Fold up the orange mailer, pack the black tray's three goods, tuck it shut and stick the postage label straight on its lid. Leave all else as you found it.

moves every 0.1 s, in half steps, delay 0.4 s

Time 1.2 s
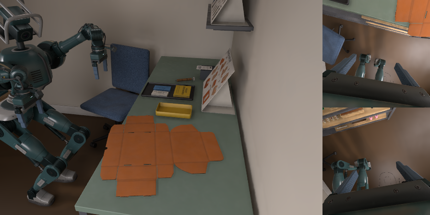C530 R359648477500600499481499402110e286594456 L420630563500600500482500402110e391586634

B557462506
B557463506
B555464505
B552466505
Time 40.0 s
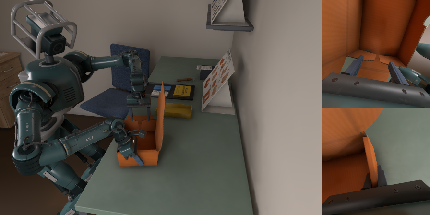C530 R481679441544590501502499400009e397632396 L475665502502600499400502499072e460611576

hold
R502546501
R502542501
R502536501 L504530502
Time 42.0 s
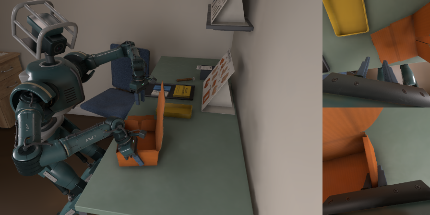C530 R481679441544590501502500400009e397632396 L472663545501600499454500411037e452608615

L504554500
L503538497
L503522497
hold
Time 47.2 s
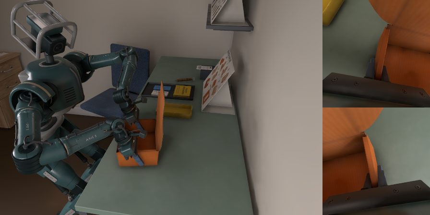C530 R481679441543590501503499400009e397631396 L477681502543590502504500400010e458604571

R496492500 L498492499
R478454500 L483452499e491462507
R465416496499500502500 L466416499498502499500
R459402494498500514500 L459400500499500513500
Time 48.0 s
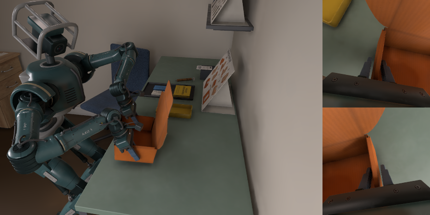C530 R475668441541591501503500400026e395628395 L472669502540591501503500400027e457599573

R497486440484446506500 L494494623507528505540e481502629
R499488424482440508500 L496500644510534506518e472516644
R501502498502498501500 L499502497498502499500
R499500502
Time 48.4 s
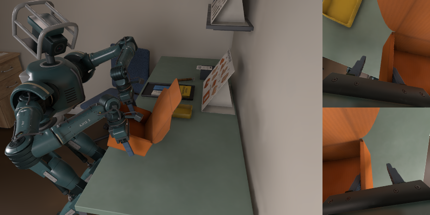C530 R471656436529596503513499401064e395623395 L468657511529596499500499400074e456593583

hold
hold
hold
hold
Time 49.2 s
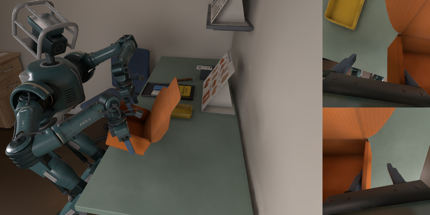C530 R471655437528596503525496403061e396623395 L467656515529596497494499400110e455593591

R524536490501500472500 L524538504501500472500
R524538490501500472500 L526538505502500470500
R523536492503498473500 L524538504501502472500e504506480
R518534492502498475500 L523536503500502474500
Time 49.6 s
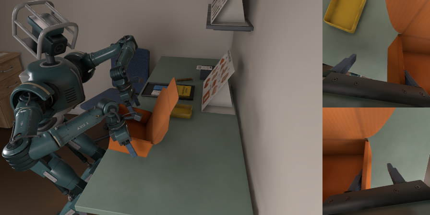C530 R474660437538593504524494403061e393625394 L470661515538592498494500400110e455594590

R515532491502500479500 L518534503500500478500
R512528492502500484500 L514530504501500483500
R508524490 L507526503500500489500
R504520491 L503520503
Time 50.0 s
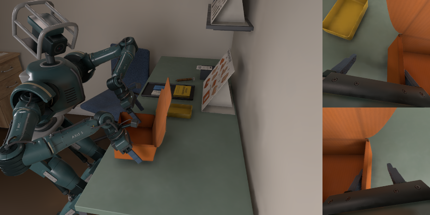C530 R478667437556583505523490403061e387628392 L475668515556583498495502400110e456595586

R501516492498500499500 L502518505
R501514492 L502516505
hold
R500510494 L499508502
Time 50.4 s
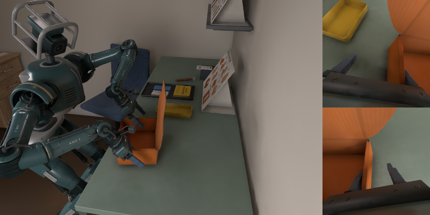C530 R480673437563577505522489403061e383630392 L477674515564577499495502400110e457598582

R500506504 L500504489
R500502515 L500498478
R500500515 L501498481
hold
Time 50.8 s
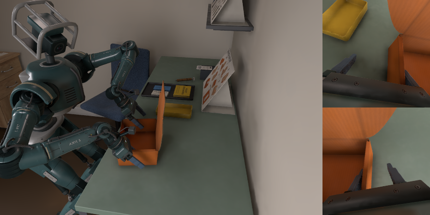C530 R480674437564577505522489403061e383630392 L477675515564577498495502400110e458599582

L501500498
hold
hold
hold
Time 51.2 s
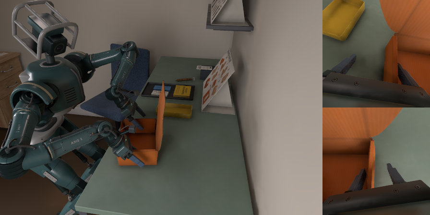C530 R480674439563577505522488403060e385631392 L477675512564577499495502400110e458600579

R500504500503506508477 L502504496500498506475
R499506502505512515463 L501506492500498515460e500500500
R500508504506516518500 L500506489499496519500
R499508502506516518462 L501504487499496517460
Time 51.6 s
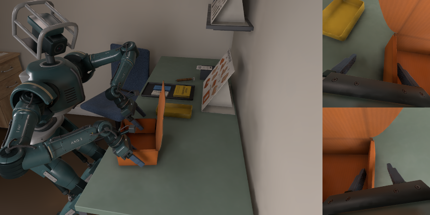C530 R480674439564577505522488403060e385631392 L477675512564577498495502400110e458600579

R499510502506516518500 L501504487499496517464
R499510502506514518478 L500504489499496519460
R499510502505514519500 L500504489497496518467
R500510500504514517500e525494508 L502506490498496516461
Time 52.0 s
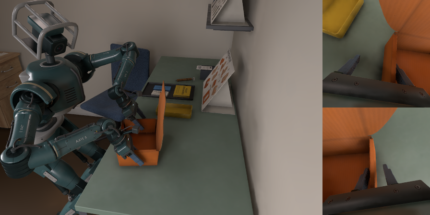C530 R480675440556583503514494401034e389631393 L478676510556583499497501400086e458600579

R498512499504510512500 L503508493500498511500
R499510497501504507500 L503508493500500504464
L500508494502500501500
R500510494 L502508494502500501479
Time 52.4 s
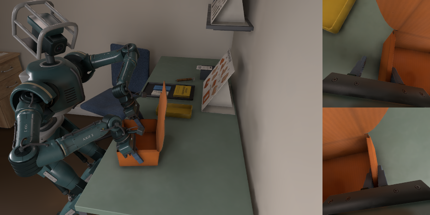C530 R480676441546589501504499400009e395632395 L478676507545589499500499400051e458602578

R499520491 L502510496
R499532491 L502512501
R499544491 L502512501
R499552491 L502514501
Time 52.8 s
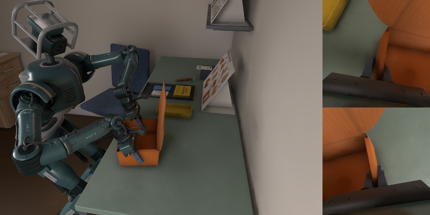C530 R480676442543590500501500400009e397631396 L478677503542591499500499400016e459604576

R499550493 L504524502
R499552493 L504538502
L504548502500502500497e502516494
L502550501499502502500
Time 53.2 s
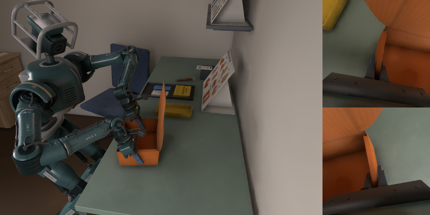C530 R480679442544590500501500400009e397632396 L478677503542591500501499400009e459604574

R499542493 L502548501499502502503
R499536491 L502552501499502502497
R499534491 L504550502499504502496
hold
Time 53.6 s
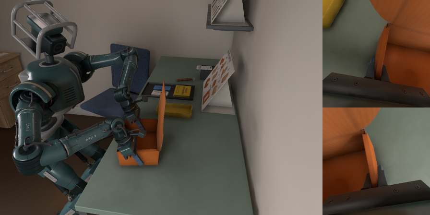C530 R480679442544590500501500400009e397633396 L478680503543590501502500400009e459605573

hold
hold
hold
hold
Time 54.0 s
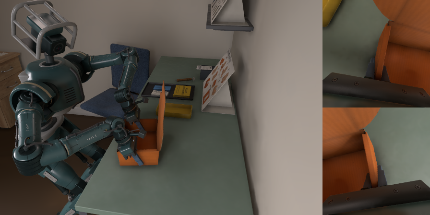C530 R480679442543590500501500400009e397633396 L478681503542591500502499400009e459606573

hold
hold
hold
hold
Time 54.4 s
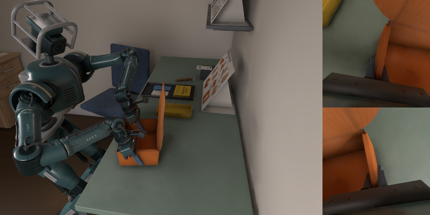C530 R480679442543590500501500400009e397633396 L478681503541591500502499400009e459606573

R501532492
hold
hold
R501532492502500501525 L506544500501502498525
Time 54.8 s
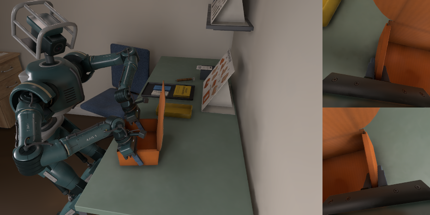C530 R480680442543590500501500400009e397633396 L478681503541591500502499400009e459606573

hold
hold
L507542503502502494500
hold
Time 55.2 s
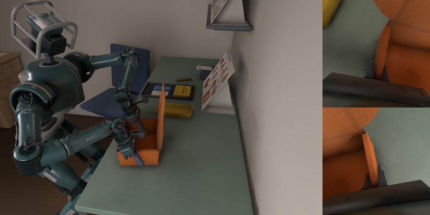C530 R480680442543590500501500400010e397633396 L478681503541591500502499400009e459606573

hold
R501524492 L507532505
R497500492 L502504505
R495480491 L498478504
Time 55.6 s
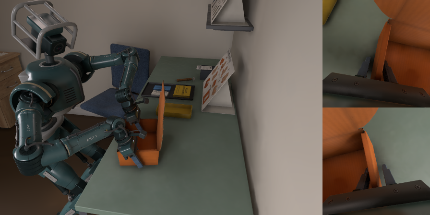C530 R480680442541591500500500400034e398633396 L477682502539592499501498400034e459607574

R495480496 L498474504
R497488501
hold
hold
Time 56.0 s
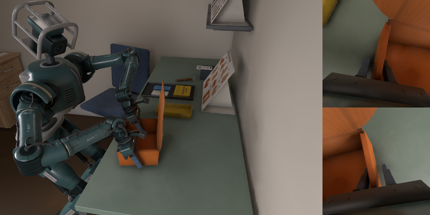C530 R479679441540592500500500400034e397633396 L477681503539592500501500400034e459607574

hold
hold
hold
hold
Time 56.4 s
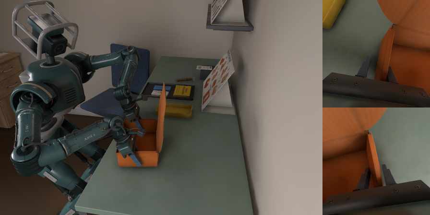C530 R479677441542591501501501400034e396632395 L477678503542591500501500400035e459604575

R509504499
R515506500500500500474
R513506501
hold
L500502500
hold
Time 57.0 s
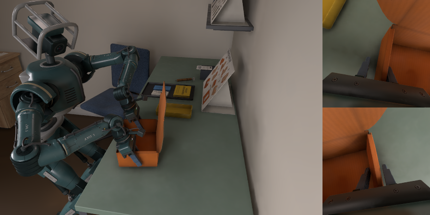C530 R479677441542591501501501400034e396632396 L477678503542591500500500400035e459604575

hold
R500502500
R500512500500500500497
R500524500
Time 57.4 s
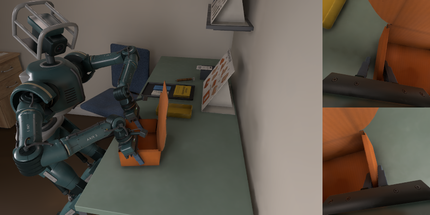C530 R481678441542591501501501400010e397632396 L477678503542591500500500400034e459604574

R498534499
R498544499
R498552499
R498558499
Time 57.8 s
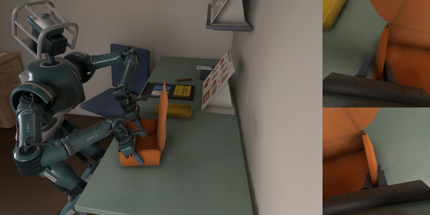C530 R481678441543590501502500400009e397632396 L477678503542591500500500400035e459604574

R496556498
hold
hold
R496554498501502507503
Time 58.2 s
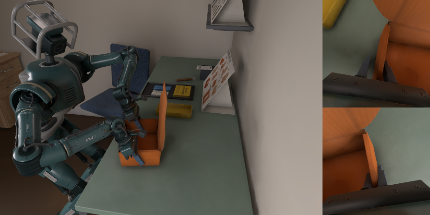C530 R481679441545589501502500400009e397633396 L477678503542591500500500400035e459604574

hold
hold
hold
hold
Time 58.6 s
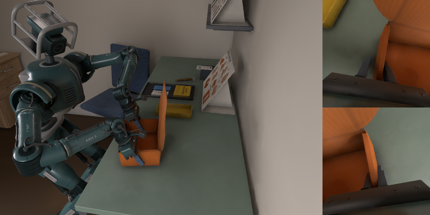C530 R481679441545590501502500400009e397633396 L477678503542591500500499400034e459605574

hold
R503536497500502496522
R503526497
R500504496
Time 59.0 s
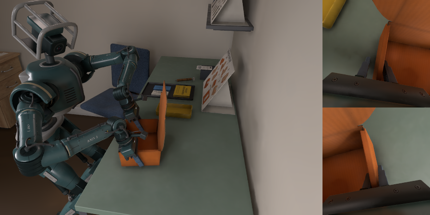C530 R480680441541591501502501400012e398633397 L477678503542591500500500400034e459605574

R495482496
R494480498
R498486499
R500498500499500497500e498492499
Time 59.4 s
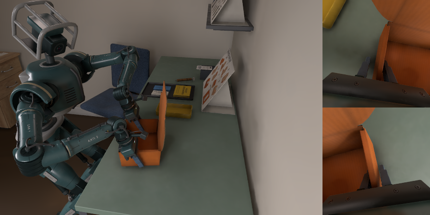C530 R480680441540592501501501400025e398633397 L477678503542591500500500400034e459604574

hold
hold
hold
R514496502500500485484
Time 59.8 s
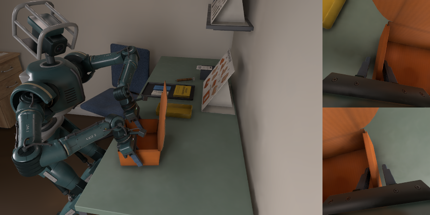C530 R479677441542591501501501400034e397632396 L477678503542591500500500400035e459604575

R525492502500500474500
R517502501500500480500
R506514500
R501520503501500498497
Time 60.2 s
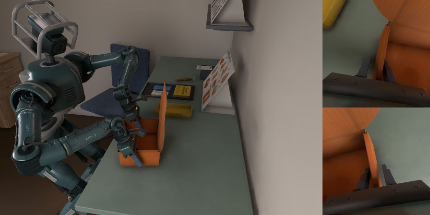C530 R480677441543590501501500400034e396631396 L477678503542591500500500400035e459604574

R499522502
hold
R500522500499500502492
R500522500500500500492
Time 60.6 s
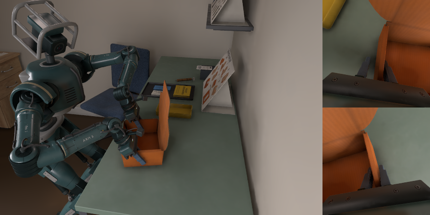C530 R483677441553585500501500400017e394633395 L477678503542591500500500400035e459604574

R498522504500500500494
hold
R499522502498502499500
hold
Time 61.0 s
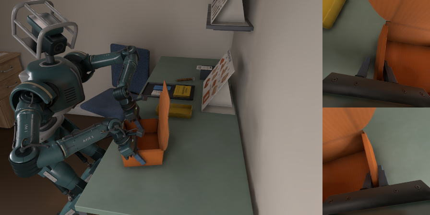C530 R483677441553585501501500400011e394633395 L477678503542591500500500400034e459604574

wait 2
R500528500498504499510
R500534500
R500538500
R500542500
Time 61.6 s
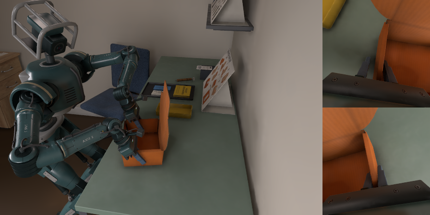C530 R483677441553585502503501400009e394633395 L477678503542591500500500400034e459604574

R500544500
R500546500501502498491
R502546501
hold
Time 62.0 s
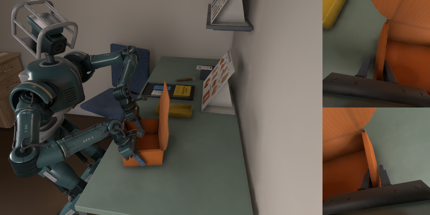C530 R483678441553585501502500400019e394633395 L477678503542591500500500400035e459604574

R501546498
hold
hold
hold
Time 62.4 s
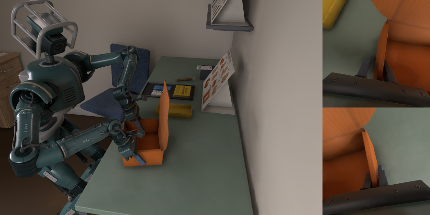C530 R483678442552585503503501400012e394633395 L477678503542591500500500400034e459604574

hold
R501546498497504497495
hold
hold
hold
R501546498497504497504
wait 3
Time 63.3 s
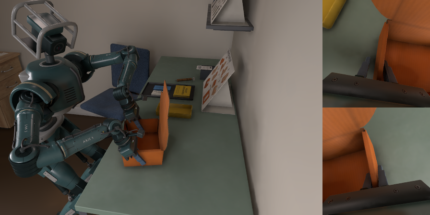C530 R483678442552585502503501400011e394633395 L477678503542591500500500400034e459604574

hold
hold
R502542496499504497490
R502538494
R501534492
R501530492
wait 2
R502534496
R501540498
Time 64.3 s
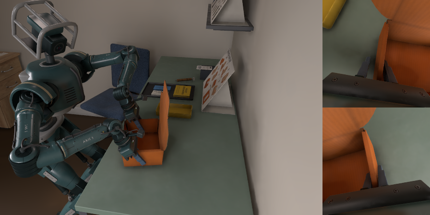C530 R483678441552585502502501400010e394633395 L477678503542591500500499400035e459604574

R503544499
R502548501
hold
hold
hold
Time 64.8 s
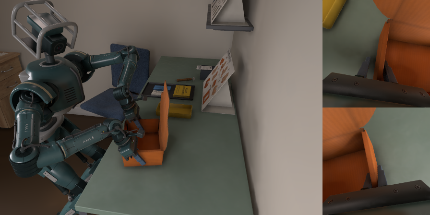C530 R483678441552585501502500400009e394633395 L477678503542591500500500400035e459604574

R502548501500502496507
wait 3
R502540501500502496524
R502526501
R500508500
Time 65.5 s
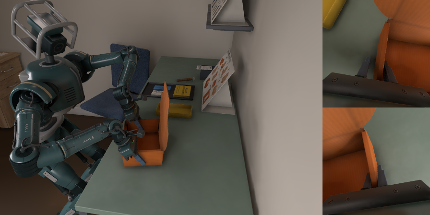C530 R483678441552585501502500400010e395633395 L477678503542591500500500400034e459604574

R498486499
R497478501
hold
R501494498
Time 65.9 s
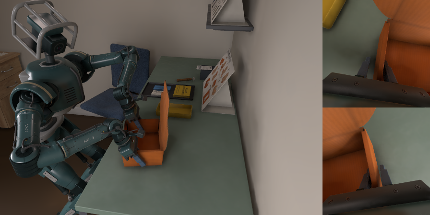C530 R483678441551586501502500400027e395633395 L477678503542591500500500400034e459604574

hold
hold
hold
R508498497490500498506 L504502502500498500473
